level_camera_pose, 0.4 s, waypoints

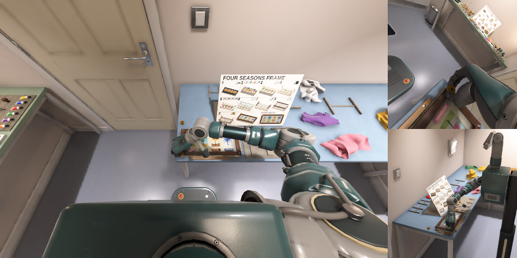R -64 660 207, 0 100 2, -95 0 -32, 15, tips 16 33 123, 23 61 125, 6 65 125, -10 41 58, -21 40 53. Base. Head 0 62. Camera 1495, 0 88 47, 100 0 0
R484665302500600502405500468015t500500500i500500500m500500500r500500500l500500500 B500500500 E500500

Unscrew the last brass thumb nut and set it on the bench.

R484665302500600501462501408000t499519493i499494498m499490496r500500499l500501498
